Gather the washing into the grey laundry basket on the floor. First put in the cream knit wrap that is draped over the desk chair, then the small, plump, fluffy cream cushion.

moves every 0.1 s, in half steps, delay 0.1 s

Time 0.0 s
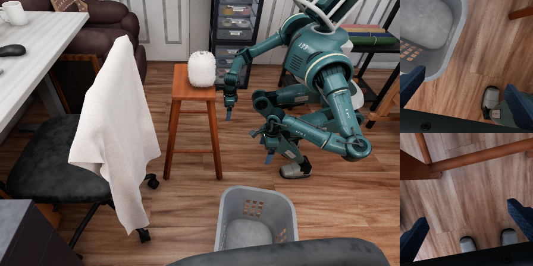C544 R539723526500600500501500600110e566675596 L573714444500600499500501600110e638665407

hold
L493494501500500503500
L482486504499500506500
L461472508501500512500
L437454511501500517500
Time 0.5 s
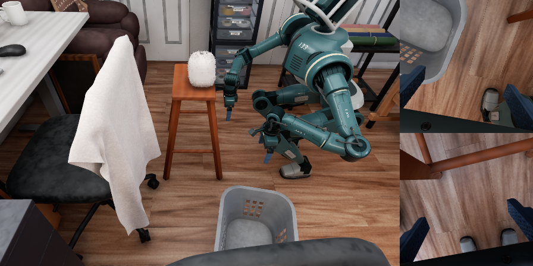C544 R539723526500600500501500600110e566675596 L570712444497600499500501600110e637664407

L420440511500500523500
L409432513499500528500
L405428515501500530500
L404426517501500530500
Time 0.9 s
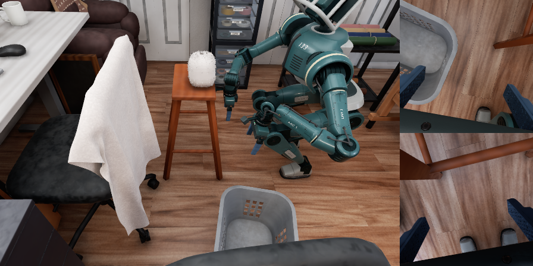C544 R539723526500600500501500600110e566675596 L553699447479598499500501600110e626664406

L405428515501500530500
L404426517501502530500
L404426517501502530500
L405426515501500530500
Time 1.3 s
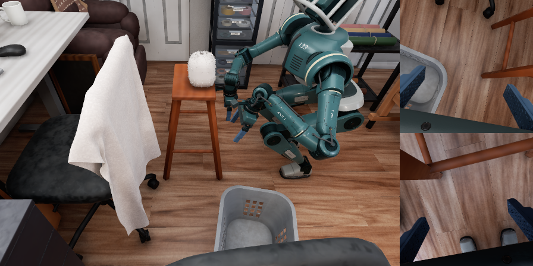C544 R539723526500600500501500600110e566675596 L532683450459591499501501600110e611666410

L404424514501500530500
L407424514501500530500
L407426514501500530500
L405424515501500530500
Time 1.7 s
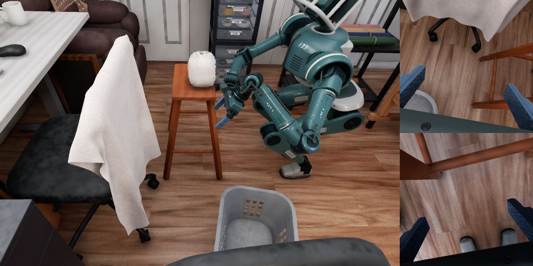C544 R539723526500600500501500600110e566675596 L512667454441580500500501600110e596667417

L408424516501500530500
L408424516501500530500
L407424514501500530500
L407424514501500530500
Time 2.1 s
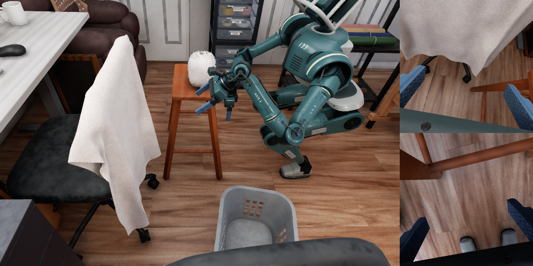C544 R539723526500600500501500600110e566675596 L492651457425566500500500600110e582664424

L405424515499500531500
L408422516499500531500
L413426515501500530500
L419432513501500527500
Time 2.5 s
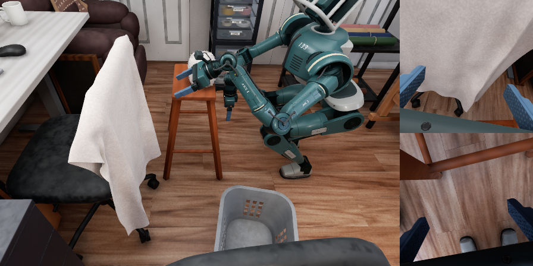C544 R539723526500600500501500600110e566675596 L473634460413549500500501600110e571658434

L435446510502500522500
L458464505501500514500
L478482502500500510500
hold
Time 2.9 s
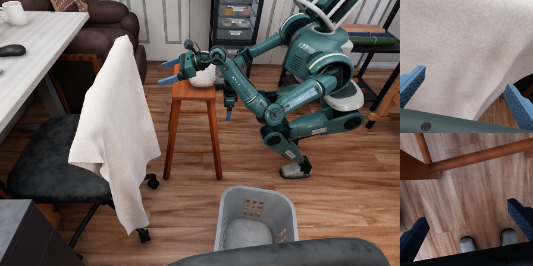C544 R539723526500600500501500600110e566675596 L460624462407537500501500600110e565653441

hold
L499502498
hold
hold
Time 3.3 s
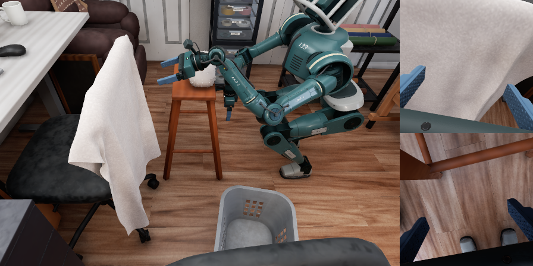C544 R539723526500600500501500600110e566675596 L460624462407536500501500600110e564653441

hold
L490498500500500503500
L476496498501500507500
L453494498501500517500
L433490499501500524500
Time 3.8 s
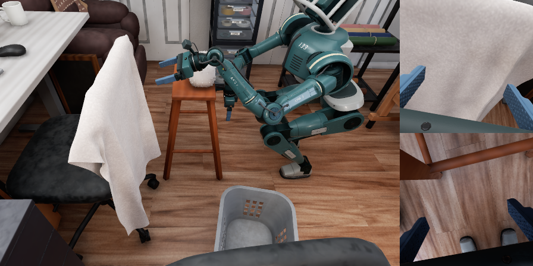C544 R539723526500600500501500600110e566675596 L457623462406534500501500600110e564653442

L418488498501500527500
L410486499501500530500
L420492499500498523500
L436494499500498513500
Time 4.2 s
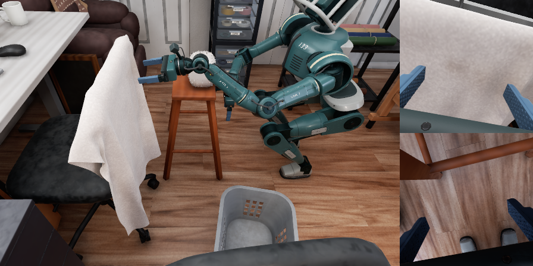C544 R539723526500600500501500600110e566675596 L441621462401515501501500600110e559650450

L452494500501500507500
L469498499500500503500
L486500498
hold
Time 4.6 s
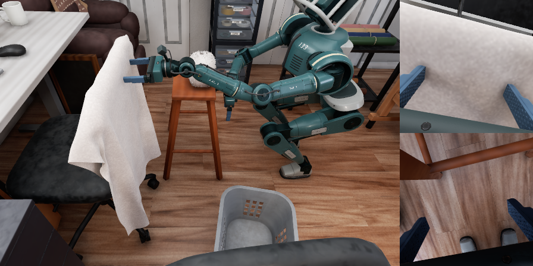C544 R539723526500600500501500600110e566675596 L430621462400509500500500600110e555641459

hold
L500500500
hold
hold
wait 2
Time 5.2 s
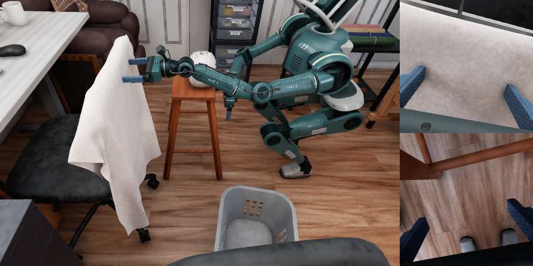C544 R539723526500600500501500600110e566675596 L429621462400509500500500600110e555640459

hold
hold
hold
hold
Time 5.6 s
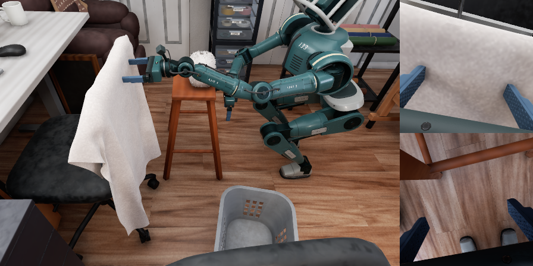C544 R539723526500600500501500600110e566675596 L429621462400509500500500600110e555640459

hold
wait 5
L497500500500500500490
L494500499500500500490
L493500501500500500490
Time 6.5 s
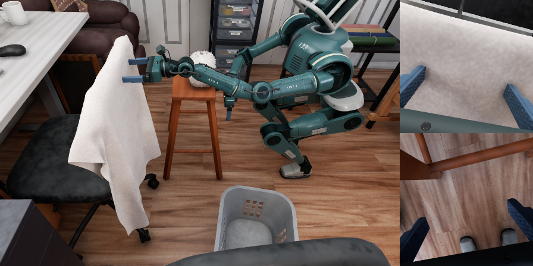C544 R539723526500600500501500600110e566675596 L429621462400509500500500600108e555640459

L494502505500502500490
L495502504500502500490
L496500505500502500490
L498500504500502500490
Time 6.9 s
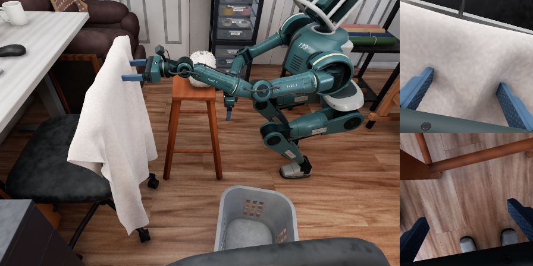C544 R539723526500600500501500600110e566675596 L428621461400509500500500600088e555639460

L496500505500502500490
L497502502500502500490
L496502505500502500490
L496502505500502500490
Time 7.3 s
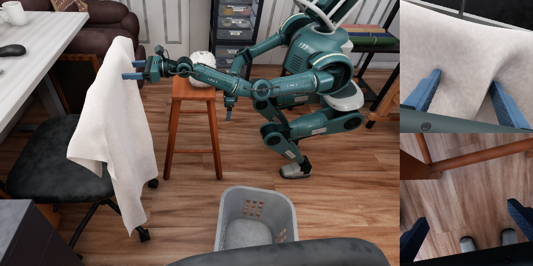C544 R539723526500600500501500600110e566675596 L428620461400509500500500600068e555638461

L496500505500502500490
L498500504500502500490
L498500504500502500490
L498500504500502500490
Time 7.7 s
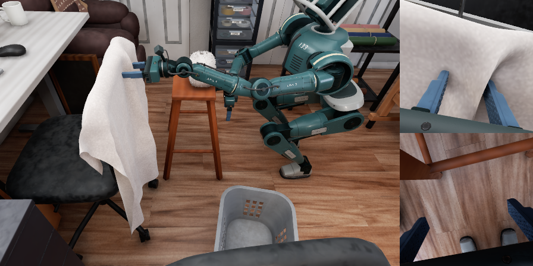C544 R539723526500600500501500600110e566675596 L428621461400509500500500600049e554637461

L497500502500500500490
L497502502500500500490
L498502504500502500490
L498502504499502498490
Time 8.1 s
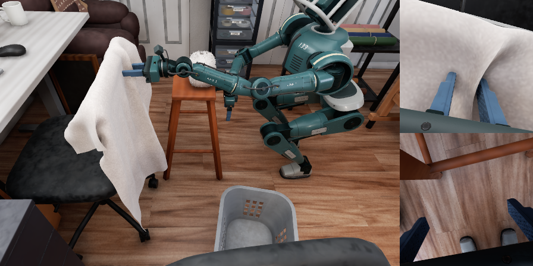C544 R539723526500600500501500600110e566675596 L427620462400509500500499600030e554637461

L498502501499500498490
L498502501500500500490
L498500501500500500493
L498500501500502500494
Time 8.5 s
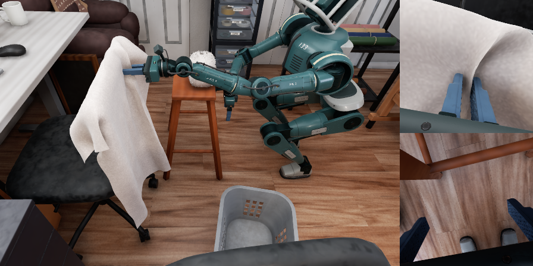C544 R539723526500600500501500600110e566675596 L427621462400509500500500600012e554637462

hold
hold
hold
hold
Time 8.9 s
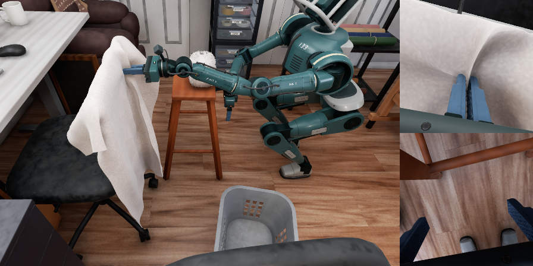C544 R539723526500600500501500600110e566675596 L427621462400509501501500600004e554637461

hold
L504488502
L510472500
L520446500500498500500
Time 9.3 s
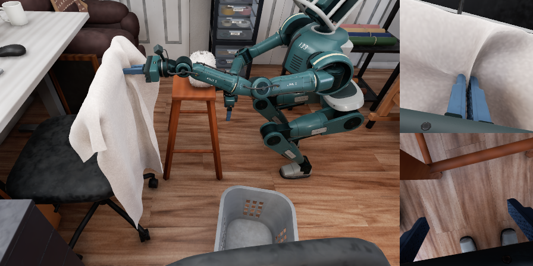C544 R539723526500600500501500600110e566675596 L428620462400509501501500600004e554637461

L528424501
L538404500501498502495
L542398495
L547398492500496500500
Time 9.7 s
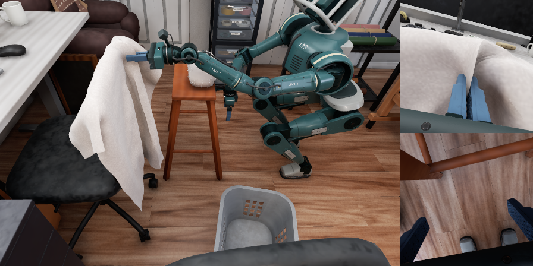C544 R539723526500600500501500600110e566675596 L433605462400509499499500600002e555634458

L552402485500494500500e507462477
L560410476500492500500
L567418468498490501500
L574428458498488501500
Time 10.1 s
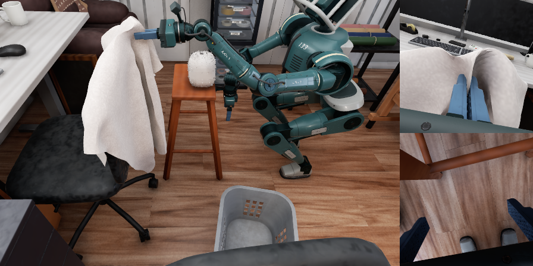C544 R539723526500600500501500600110e566675596 L445584458401509495495500600002e557627453

L578440447500486500500
L583456438501482502500
L586468431500480500500
L583484428500478500500
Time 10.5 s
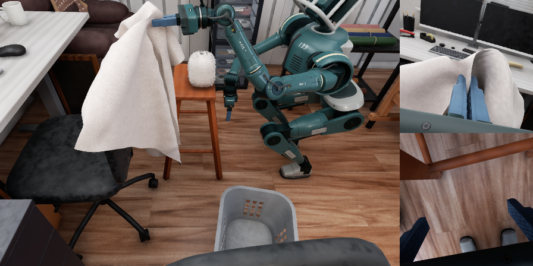C544 R539723526500600500501500600110e566675596 L462571447402508484484500599002e560626444

L587492422500478500500
L585504421500478500500
L584510419500478500500e542520440
L581512422500476500500
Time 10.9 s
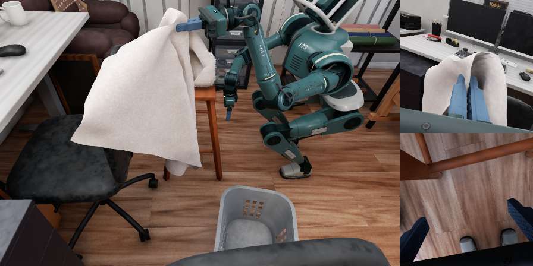C544 R539723526500600500501500600110e566675596 L480569431405508469469500595002e566630433

L581514419500476500500
L583514420500478500500
L584512419500478500500
L583512420500478500500
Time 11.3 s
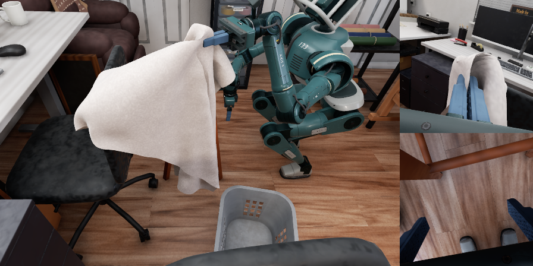C544 R539723526500600500501500600110e566675596 L498572414412507454453500589002e576634421

L584512419500476500500
L585512421500476500500
L585512421500476500500
L587512420500478500500
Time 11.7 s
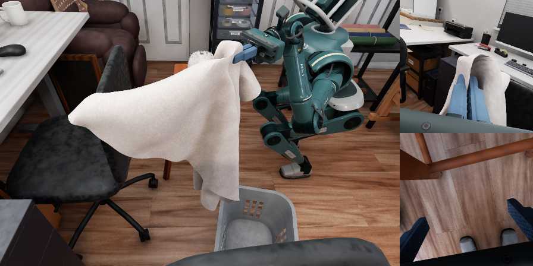C544 R539723526500600500501500600110e566675596 L517574397421507440439500580002e588637412

L587512420500478500500e588502460
L585514421500476500500
L584512422500476500500
L580508427500478500500e560512486
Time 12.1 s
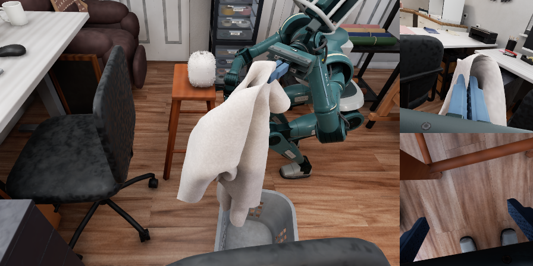C544 R539723526500600500501500600110e566675596 L535577380432507427427500568002e607638403

L577508433500480500500e517536499
L574514432500480500500e495546506
L574512432500480500500
L559508446500484500500
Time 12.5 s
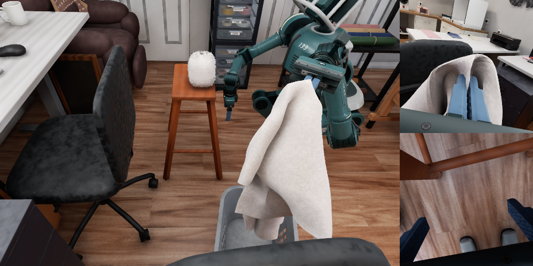C544 R539723526500600500501500600110e566675596 L552579365443506418418500557002e614644402

L539506465500488500500
L519504482
hold
L502500499500498500500
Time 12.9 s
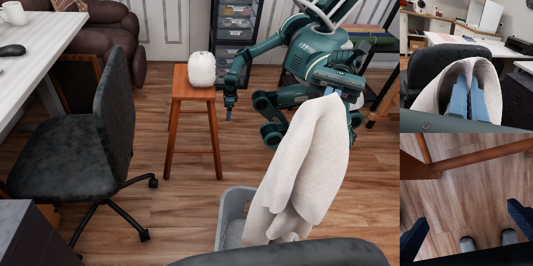C544 R539723526500600500501500600110e566675596 L561580357450506413413500550002e613648403

hold
hold
hold
hold
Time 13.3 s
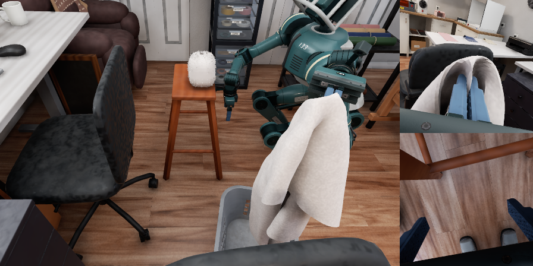C544 R539723526500600500501500600110e566675596 L562580357451506413413500549002e613648403

hold
hold
hold
hold
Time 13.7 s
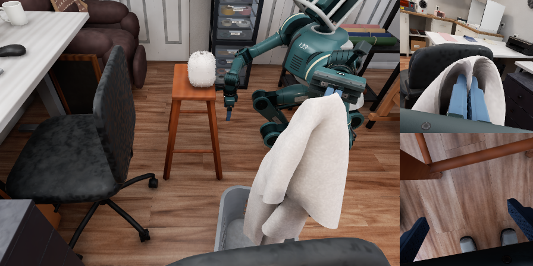C544 R539723526500600500501500600110e566675596 L562580357451506413413500549002e613648403

hold
hold
hold
hold
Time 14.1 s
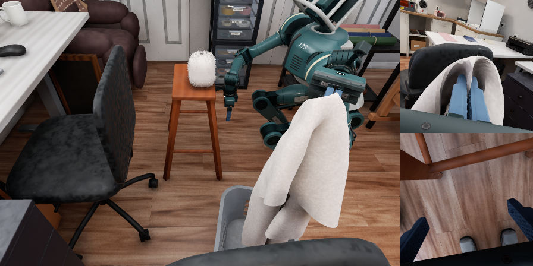C544 R539723526500600500501500600110e566675596 L562580357451506413413500549002e613648403

hold
hold
hold
hold
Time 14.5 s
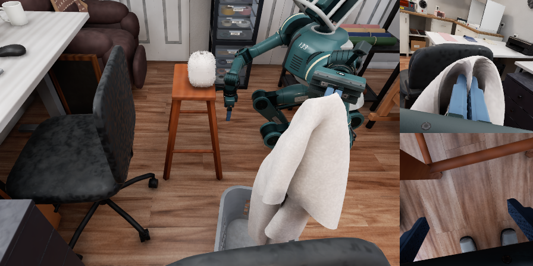C544 R539723526500600500501500600110e566675596 L561580357451506413413500549002e613648403

hold
hold
hold
hold
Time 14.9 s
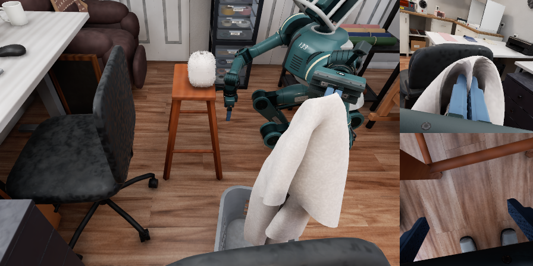C544 R539723526500600500501500600110e566675596 L561580357451506413413500549002e613648403

hold
hold
hold
hold
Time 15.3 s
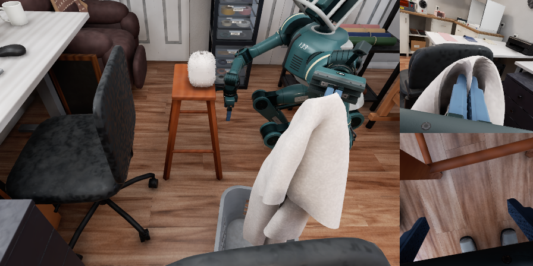C544 R539723526500600500501500600110e566675596 L561580357451506413413500549002e613648403

hold
hold
hold
hold
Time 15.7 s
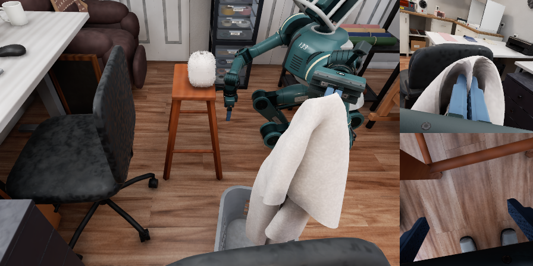C544 R539723526500600500501500600110e566675596 L562580357451506413413500549002e613648403

hold
hold
hold
hold
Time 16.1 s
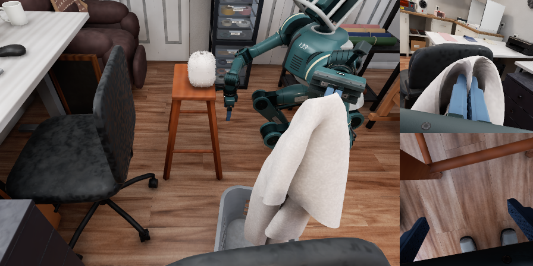C544 R539723526500600500501500600110e566675596 L562580357451506413413500549002e613648403

hold
hold
hold
hold
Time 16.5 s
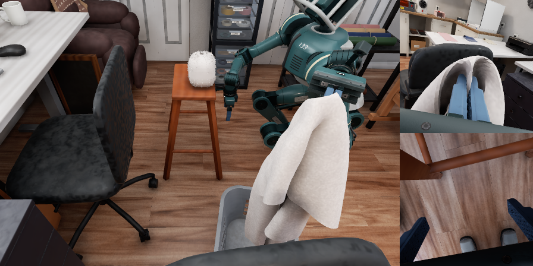C544 R539723526500600500501500600110e566675596 L562580357451506413413500549002e613648403

hold
hold
hold
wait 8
L502512509502500499500
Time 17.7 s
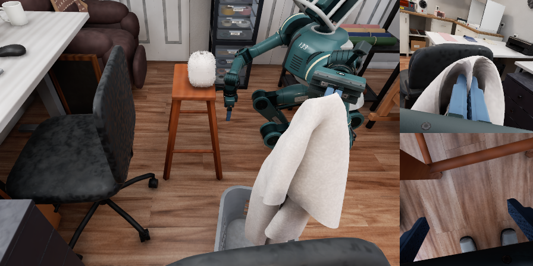C544 R539723526500600500501500600110e566675596 L562580357451506413413500549002e613648403

L504528518505502496500
L503554530511502494500
L504578538517502492500
L503600530521502488500
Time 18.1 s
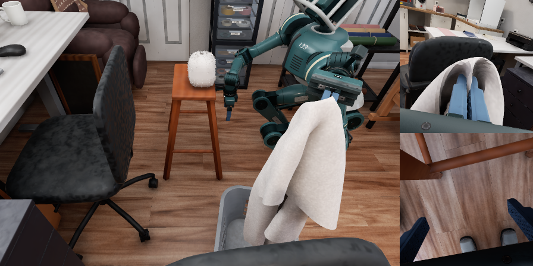C544 R539723526500600500501500600110e566675596 L562586360450511414414500550002e611653405

L504612518523502487500
L502620509523500484500
L501622504523498484500
L501622502525498486500
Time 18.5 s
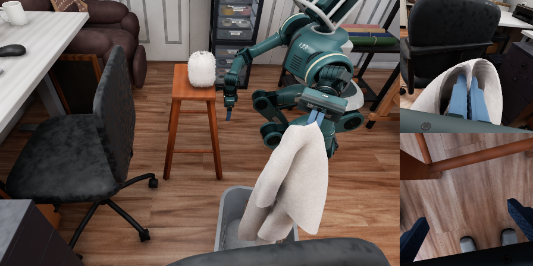C544 R539723526500600500501500600110e566675596 L563609365450528418414500552002e608667411

L501620502525500486500e513560536
L502618503522500486500e518556536
L502618503522500486500e519556541
L501616502521500488500e518552542
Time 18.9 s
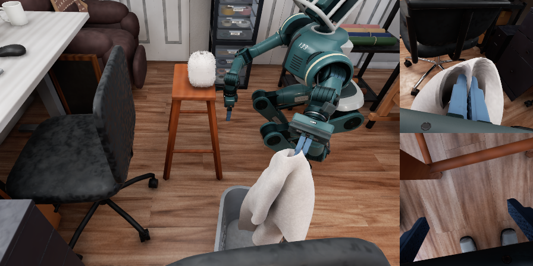C544 R539723526500600500501500600110e566675596 L563636366455547424414500551002e611681419

L501616502521500488500e520548542
L500620503520500487500e524546544
L501614504517500489500e523540543
L501616504518500491500
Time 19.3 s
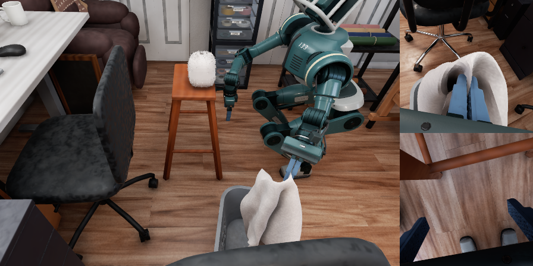C544 R539723526500600500501500600110e566675596 L563661366459562433414500552002e615691429

L501616504518500491500
L501614504515500491500
L501614504514500492500
L499612506514500492500
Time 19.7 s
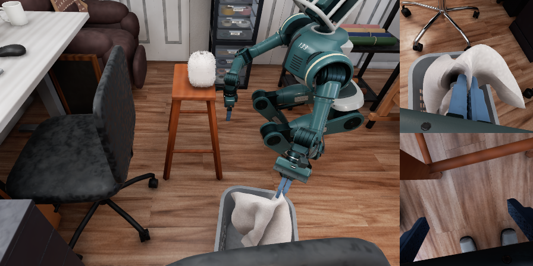C544 R539723526500600500501500600110e566675596 L563686367464573442414500552002e620699438

L501610507514500492500
L500608510511500491500
L501606512509500493500
L500604513509502495500
